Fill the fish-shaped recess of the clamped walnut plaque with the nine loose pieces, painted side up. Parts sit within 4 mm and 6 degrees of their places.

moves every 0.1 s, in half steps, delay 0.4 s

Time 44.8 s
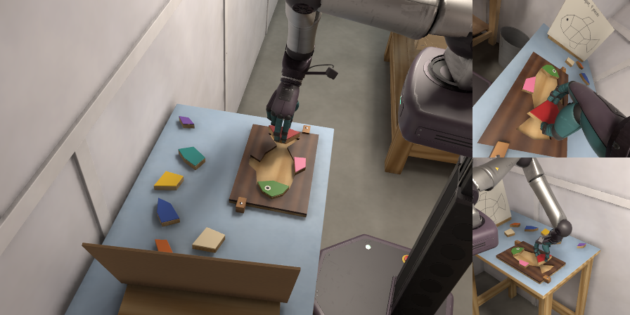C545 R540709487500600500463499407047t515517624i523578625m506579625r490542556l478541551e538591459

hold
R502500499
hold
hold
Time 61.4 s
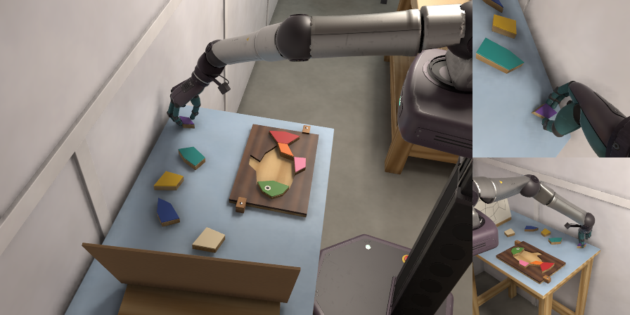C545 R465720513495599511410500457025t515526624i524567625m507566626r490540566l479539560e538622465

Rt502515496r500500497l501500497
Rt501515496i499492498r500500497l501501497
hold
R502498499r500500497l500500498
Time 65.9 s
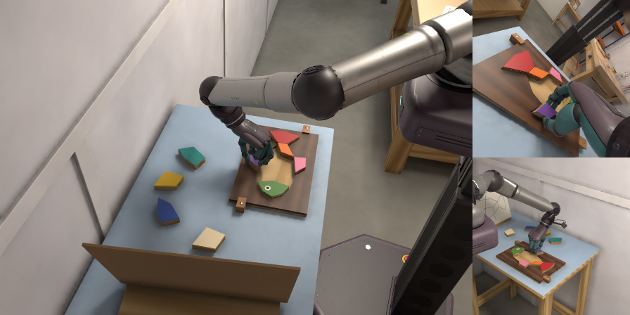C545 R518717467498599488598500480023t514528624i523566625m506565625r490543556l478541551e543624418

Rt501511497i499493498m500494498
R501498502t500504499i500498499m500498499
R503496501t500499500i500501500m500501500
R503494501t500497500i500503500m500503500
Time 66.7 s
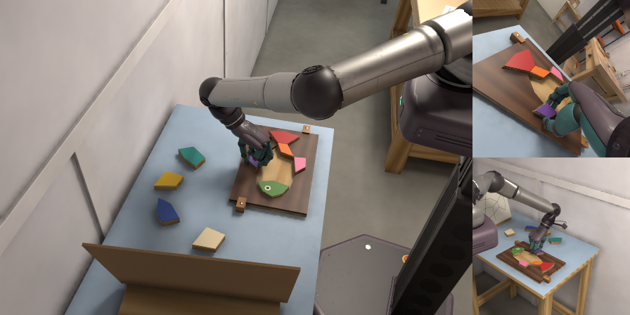C545 R517718467498599488598500479026t515526624i523567625m506566625r490543556l478541551e543624419

R476438443499550496500t500482501i500518500m500519500r500498507l501497504
R460456408498570494500l501499505
R448476378500586494500r500500504
R441488364499596492500r500500502l500500503
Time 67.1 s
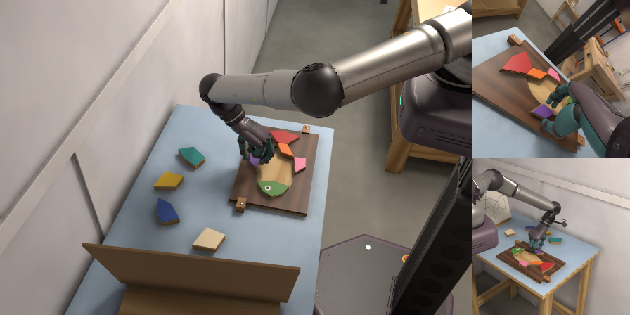C545 R517714466497599488597500476036t514521624i523573625m506572625r490542557l478541551e543622419

R439492358501602491500t501500500r500500502e508464474
R438496356501606491500l500500502
R437496354501606491500r500500502
R437496354504606492500r500499501
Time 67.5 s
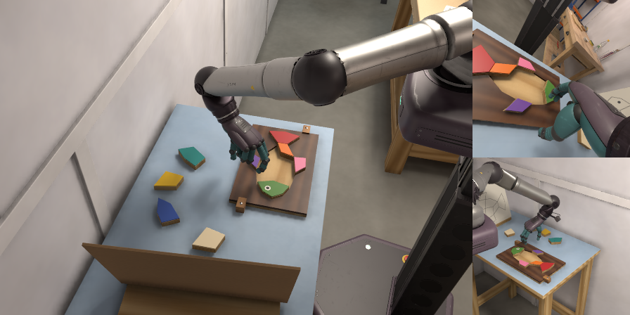C545 R511707452496599490582498442068t514505625i523588625m506588625r490541563l479539557e542614417

R439498354504604492500
R441500358506600492500
R449512376504588492500e541484435
R457524400504572494500
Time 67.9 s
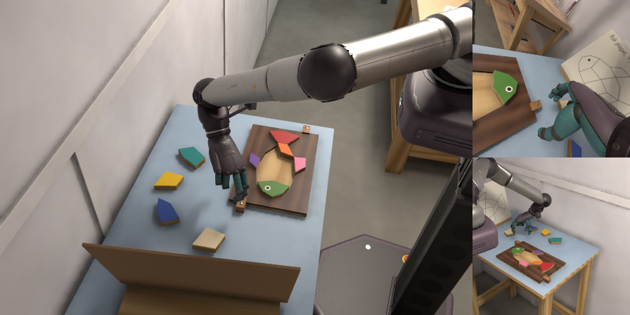C545 R500707430496600494538496408068t515506625i523588625m506588625r490541565l478539559e544608412

R474532437503550497500
R486534467502530499500
hold
hold
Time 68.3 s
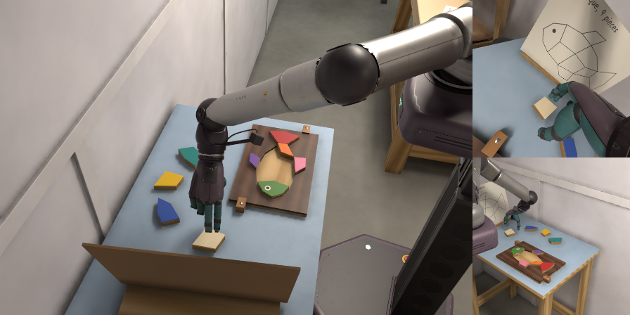C545 R491708409499600499487498401068t515506625i523588625m506588625r490540566l478539559e549602403

R502504499
hold
R503500501
hold
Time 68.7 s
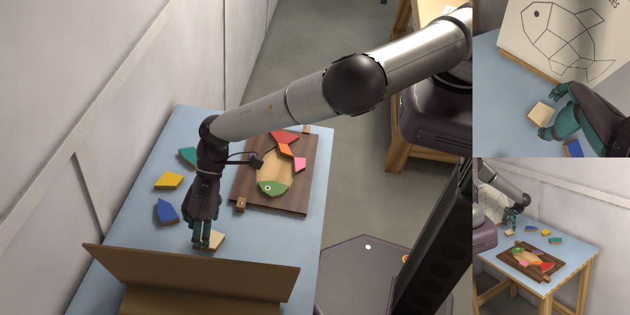C545 R488713403500600500470500404068t515506625i523588625m506588625r490540566l478539559e552605399

R503500501
R503512501
R503524503500502500500t500503500i500497500m500497500
R503534503m500498500
R503536501i500495500m500496500
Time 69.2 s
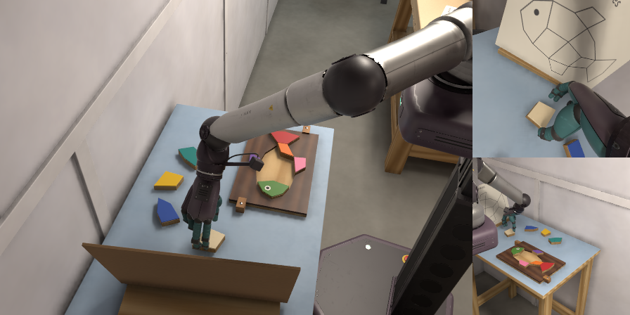C545 R488713403500600500470500405068t515506625i523588625m506588625r490540566l478539559e552605399

R504526499t500510500i500488500m500488500
R504516501t500510500i500488500m500488500
R503508501t500510500i500495500m500495500
Rt500499500
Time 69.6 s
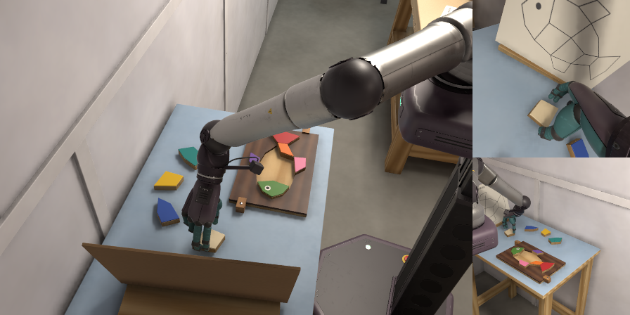C545 R488717403500600500469500405063t515508625i523586625m506586625r490540566l478539559e551607399

Rt500506499i500497500m500496499r500500499
Rt500512498i500493499m500492498r500500497l501500497
Rt501517498i500492499m500491498
Rt501516498r500500497
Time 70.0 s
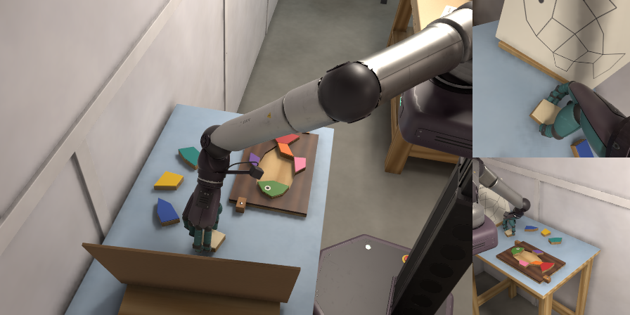C545 R489720403500600500469500405050t515513625i523577626m506579626r490540566l478539559e551609400

Rt501518497i499490499m500489498r500500497l501501498
Rl501501498
R503496501r500500497l500500498
R503488501l500500498
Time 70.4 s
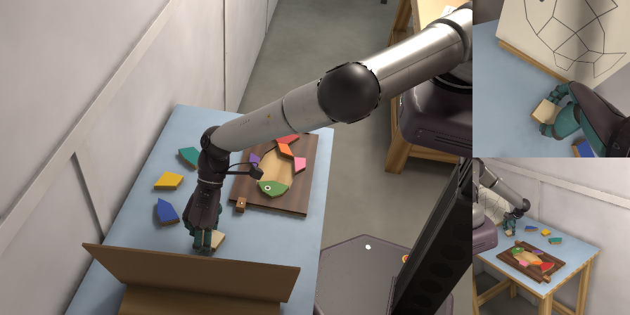C545 R488720403500600500469500405048t515514625i524576625m506578625r490540563l479539556e551610400

R503474501501502502500t501519497i499491498r500501497l500500498
R506450504501512502500
R515430512500526500500r500501498l500501498
R539428540500544500500e529420469
R568442568500562500500e532422470
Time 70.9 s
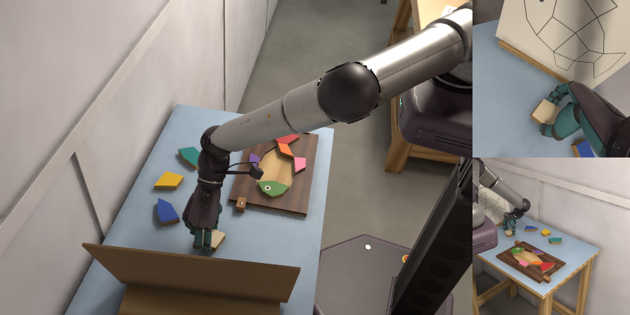C545 R488720403500600500469500405048t515513624i524575626m507577626r490540560l479540554e551609400

R591464593500576500500i499492499r499501499l500501499e533434472
R605482608500586500500e531446474
R610492612500592500500e524460483
R614498615501594497500r500502499e523472481
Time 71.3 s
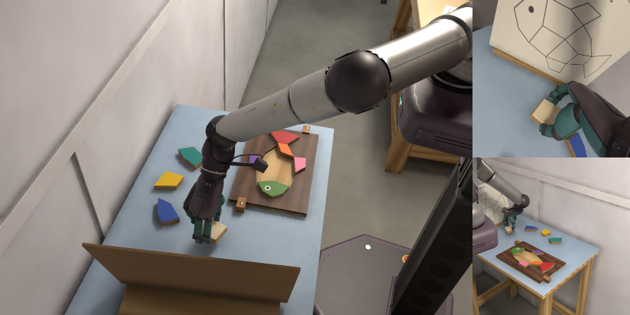C545 R490711405500600500459500409048t515513624i524575625m507577626r490541557l478541552e553601397

R614498615501594497500e518482485
R612498616501594497500e514492487
R612498616502592499500e509502490
R609502615502588499500e501510496
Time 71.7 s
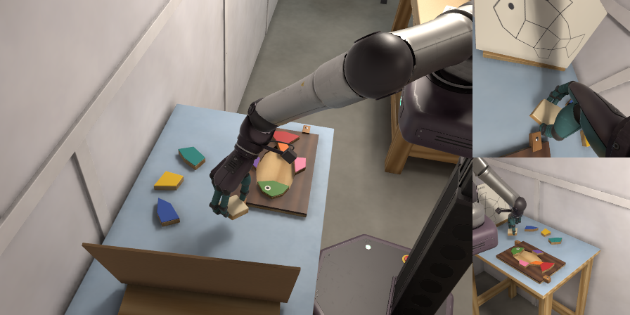C545 R504707420499600499424499435048t515514624i524575625m507577626r490542556l478542551e558591393

R598508602502576499500e496522499
R582518584500562500500
R555524555500542500500
R531528529500526500500
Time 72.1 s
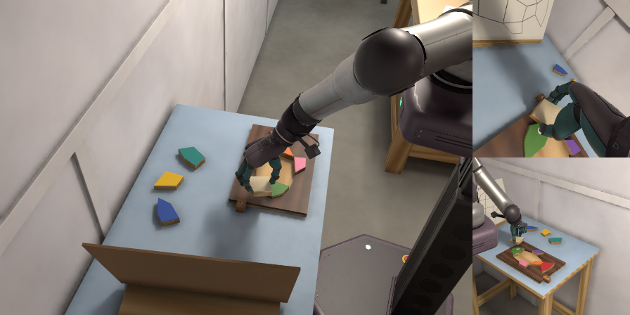C545 R521707438500600499402500481048t515514624i524575625m507577626r490543555l478542551e560589391

R513522513
hold
hold
R503500501
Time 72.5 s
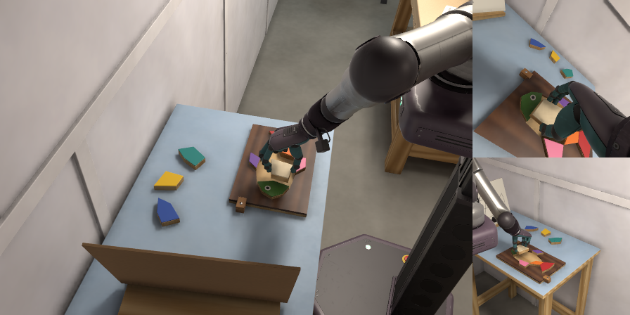C545 R535709452500600499402500517048t515514624i524575625m507577626r490543555l478542551e559593392

hold
hold
hold
R503500501
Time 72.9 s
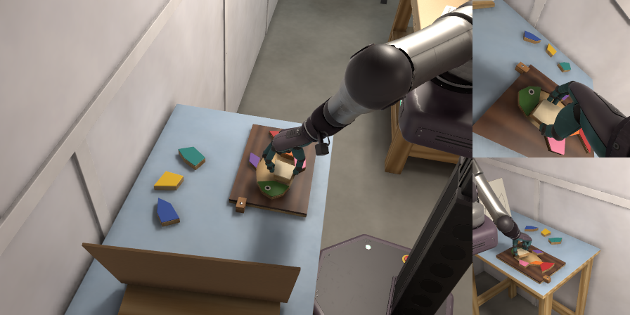C545 R536712453500600500403500523048t516514624i524575625m507577626r490543555l478542551e558596392

R503502501500498500500
R503504501
R503508501
R503510501
R503512501
R503514501
R502514499
R502516499
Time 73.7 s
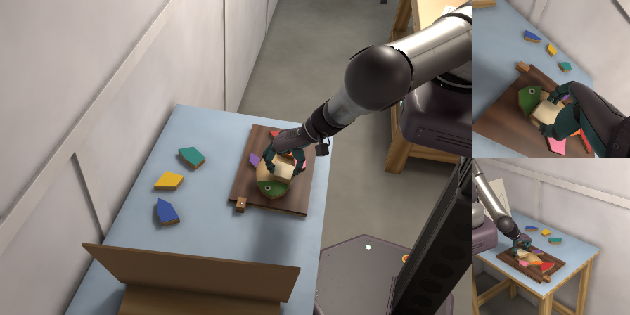C545 R536713453500600500402500522048t516514624i524575625m507577626r490543555l478542551e558597392

R502514499
R504514501
R504510499
R504506499
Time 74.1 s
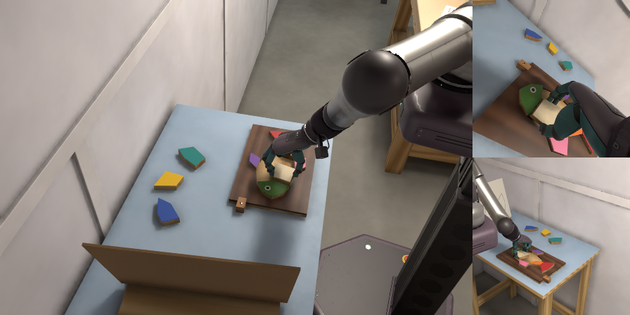C545 R536715453500600500402500522048t516514624i524575625m507577626r490543555l478542551e558599392

hold
hold
hold
hold
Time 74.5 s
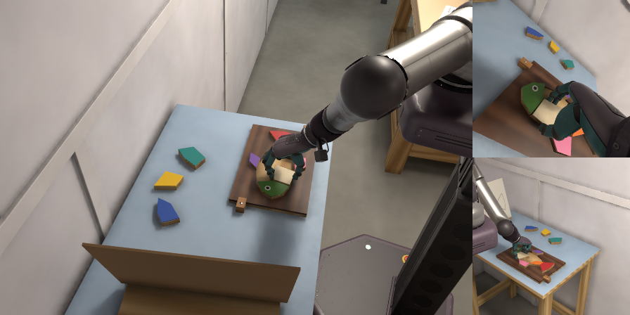C545 R536717453500600500402500522048t516514624i524575625m507577626r490543555l478542551e557601392

R503498501t501512499i500494499m499493498
Rt500503500i500499500m500498500
R503496501t500498500i500502500m500502500
R503494501t500497500i500504500m500504500
R503488501t500495500i500508500m500507500r500499501l500500501e506494494
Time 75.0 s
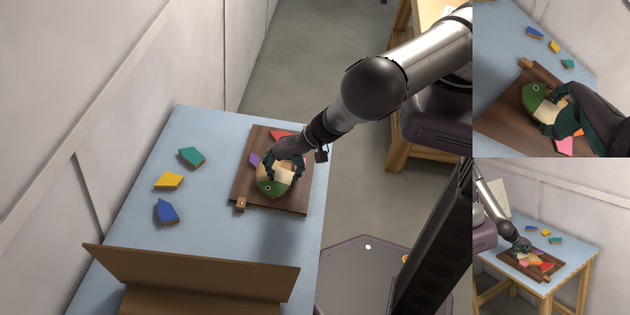C545 R537718453500600500402500522048t516514624i524575625m507577626r490543555l478542551e557602392

R500478500r500498504l500498504
R495456498500496500500t500499500i500504500m500503500l501497504
R480438492500490500500r500498506l500499504
R445440476500482500500t499502500r500500504l501500502
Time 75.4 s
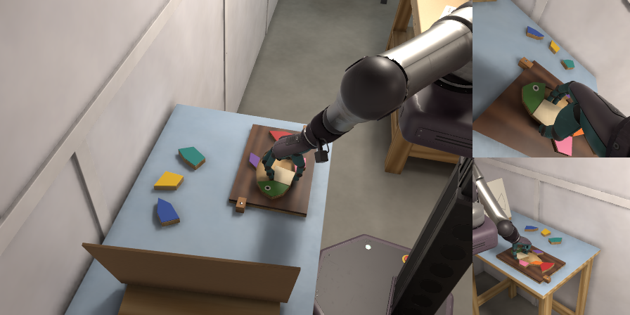C545 R537717453500600500402500522054t516511624i524579626m506580626r490543556l478542551e557601392

R407456462500476500500r500500504l500500502e505432513
R379474450500470500500r500501503
R363486446501466502500r500500502l500500502
R360492442501464502500r500500502
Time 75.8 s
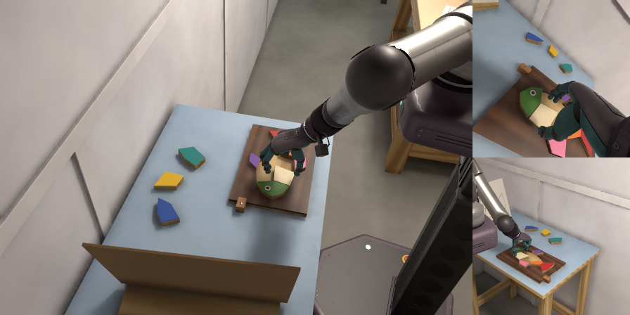C545 R535711452500600500402500519061t516509625i524584626m506584626r490541561l478540555e558596392

R357494441501464502500l501500502e475486538
R357496441500464500500r500499501e471492544
R357496441500464500500
R357496441501462502500l500500501
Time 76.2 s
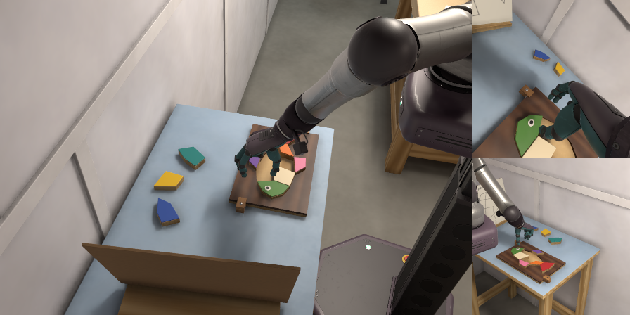C545 R516707444500600500400500503060t515510625i524584626m506584626r490541565l478539557e558587395

R358494443501464502500e459512560
R358496443501464502500e458526561
R360498444499466503500e459542559
R378510451499470503500
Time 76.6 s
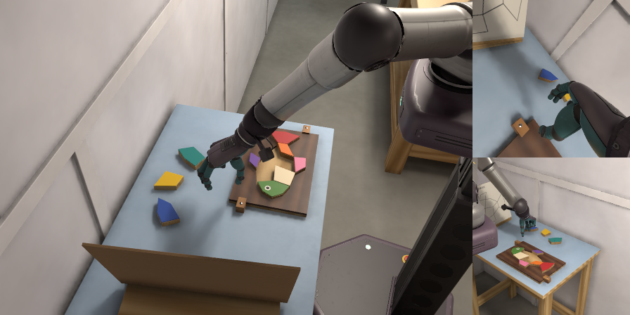C545 R494707435501600500401501483060t515510625i524584626m506584626r490540566l479539559e553584401

R405524463499476503500
R441532476501484502500
R472534486
R492524494
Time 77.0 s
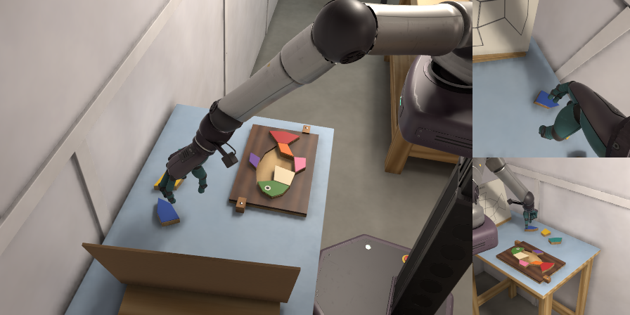C545 R471707426501600500407501464060t515510625i524584626m506584626r490540566l479539559e547587411

R501512497498498501500
hold
R503500501
hold
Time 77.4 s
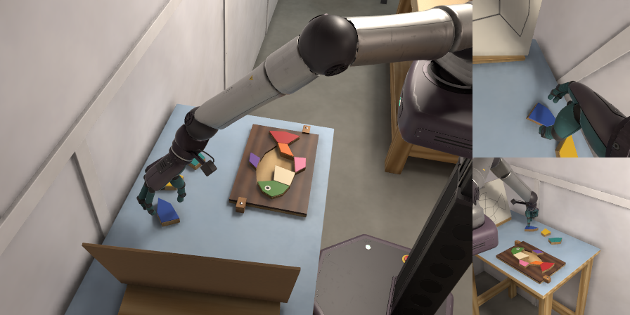C545 R461712422500600500410501456060t515510625i524584626m506584626r490540566l479539559e543597416

hold
R505512502
R505526502501498502500t500503500i500497500m500496500
R505536502t500505500i500498500m500497499
R503536501t500504500i500496500m500495500
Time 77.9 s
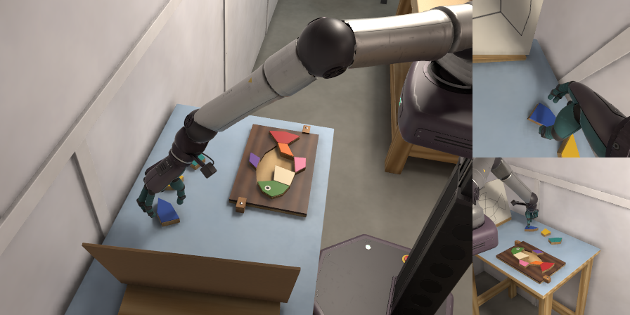C545 R461713421500600500410500456060t515510625i524584626m506584626r490540566l479539559e542598417

R503526501t500511500i500488500m500488500
R503516501t500511500i500488500m500488500
Rt500501500i500499500m500499500
R504504501t501506499i499499499m500498499r500500499l500500499
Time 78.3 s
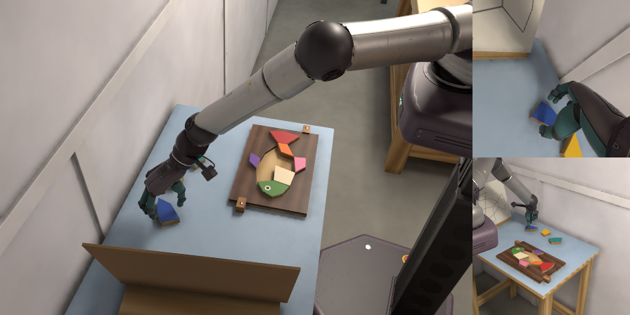C545 R461716422500600500411500455055t515512625i524582626m506582626r490540566l479539559e542601417

Rt501513497i499495498m500495497r500500497l500500497
Rt501517496i499491498m500491497l501500497
Rr500500497
Rt501516497i499491499m499491498r500500497l501501498
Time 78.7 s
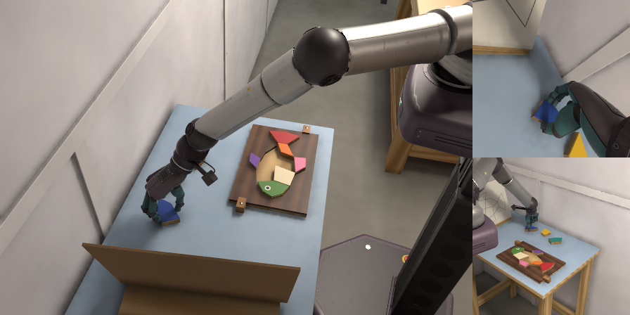C545 R461720422500600500411500455041t515518625i524574626m506574626r490540566l479539559e542604418

Rl501501498
Rr500500497l500500498
R503496501t501517497r500500497l500500498
R503488501
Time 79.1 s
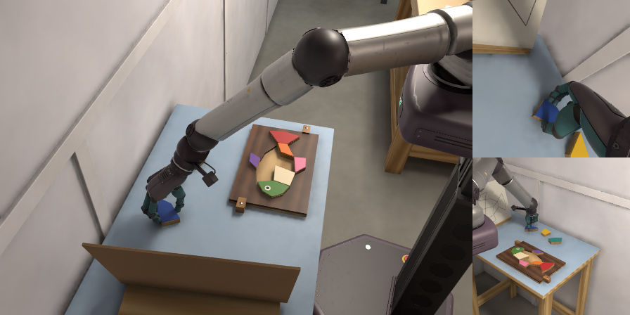C545 R461720422500600500411500455039t515520624i523574625m507574625r490540563l479539556e541604418

R503472501500502500500m500492498r500501498l500501498
R506446504500506500500
R517426511500514500500
R548426534500524500500r500501498l500501499e523416473
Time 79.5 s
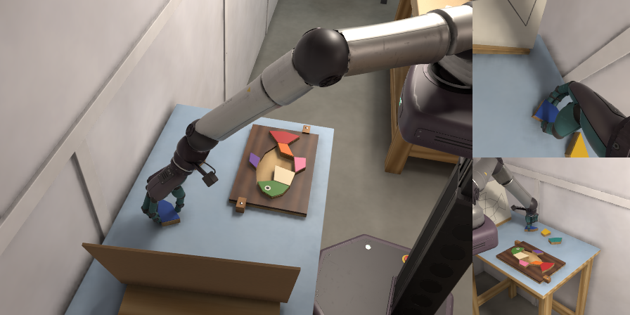C545 R461720422500600500411500455039t515520624i523574625m506573625r490540559l479540554e541604418

R581440559500532500500e528416469
R612464580502538499500e531434462
R627482592502542499500r499502499e531454460
R632494596500546500500e530472458
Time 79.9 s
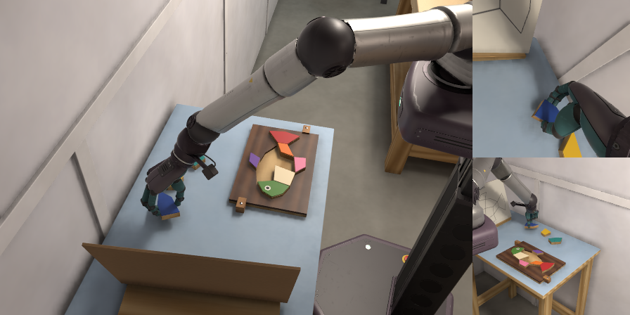C545 R462712422499600500409499459039t515520624i523574625m506573625r490541558l479541552e542598417

R633496598500548500500e526486459
R634498600500548500500e522494465
R634498600500548500500e517502469
R634498600499548498500e511508477
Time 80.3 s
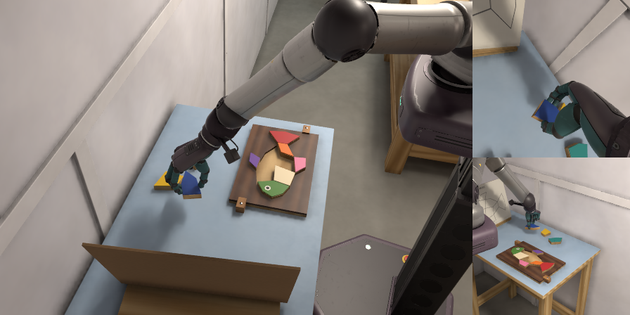C545 R478707434499600500402499478039t515520624i523574625m506573625r490542556l478542551e547587411

R634498600501548497500
R633498598501546497500
R632500596502544499500
R618510584500538500500e487534505
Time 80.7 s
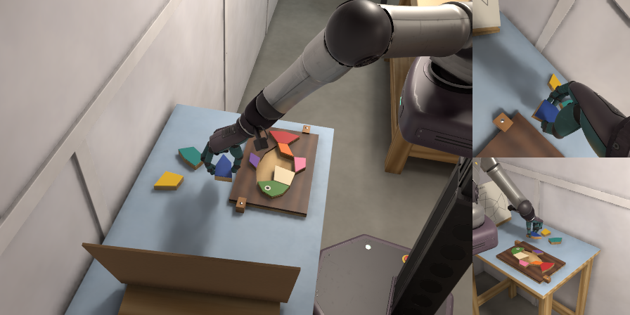C545 R499707449499600500400499504039t515520624i523574625m506573625r490543556l478542551e551585405

R598520570500532500500e484548510
R564528546500522500500e487552506
R536532526
R516524509
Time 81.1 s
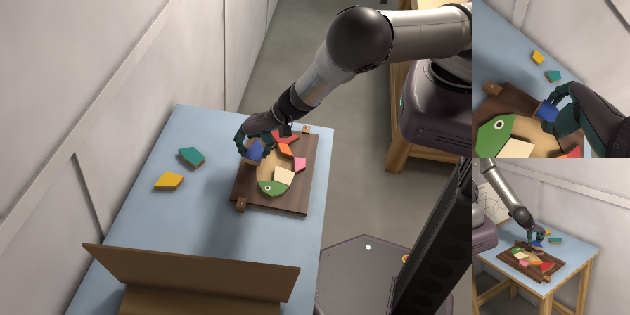C545 R519707464500600500404500529039t515520624i523574625m506573625r490543556l478542551e551587404

hold
R503504501
hold
hold
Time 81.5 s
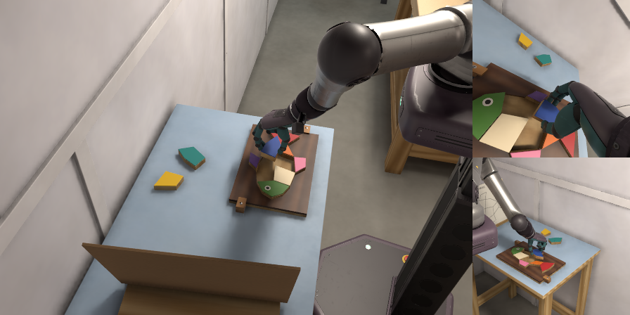C545 R529711471500600500408500540039t515520624i523574625m506573625r490543556l478542551e549594405

hold
R501500502
Rt500517496i500492498
R501502502
R501506502
R503510501
R503512501
